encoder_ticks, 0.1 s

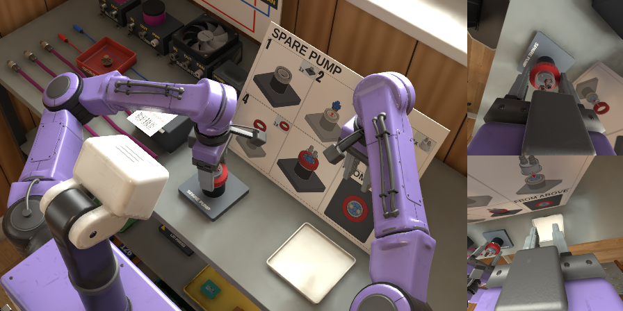R joints 133 20 68 69 -7 -125 88, 532 -110 191, 0 0 -100, 0 -100 0, 30. L joints 94 46 111 116 -21 -143 -118, 411 146 74, 0 0 -100, 91 40 0, 59. Torso joints 482. Base. Camera -89 -376 1076, 44 41 -79, 70 -72 2
3564,2280,2821,2835,1965,627,3052,30,3115,2569,3310,3363,1809,427,708,59,482,0,0,2048

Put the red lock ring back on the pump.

3563,2280,2820,2835,1964,628,3051,30,3111,2570,3310,3365,1803,430,621,49,483,0,0,2048
